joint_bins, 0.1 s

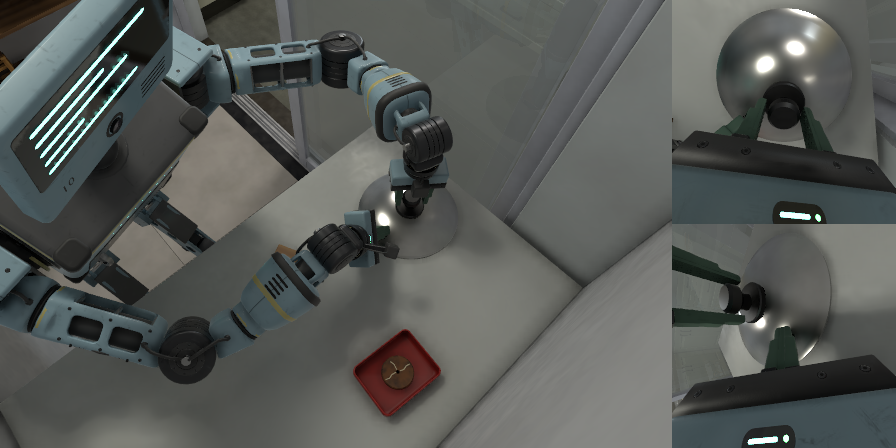R joints 98 -10 -67 67 -119 56 42, 550 255 37, 20 71 -68, 50 -67 -56, 0. L joints 113 50 -70 88 -97 102 159, 573 339 70, 0 0 -100, 83 55 0, 48. Torso joints 318. Base. Camera 706 -201 976, -24 40 -89, 87 50 -1

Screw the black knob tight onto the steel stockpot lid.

128 128 128 128 128 128 128 0 128 128 128 128 128 128 119 112 128 128 128 128
